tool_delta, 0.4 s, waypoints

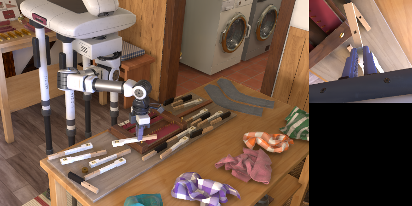R -3 918 1308, 0 100 -1, 36 -1 -93, 11. Base. Camera 1043, 3 50 87, 100 -7 0

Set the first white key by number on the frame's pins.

R591418498501500554496 B500500500
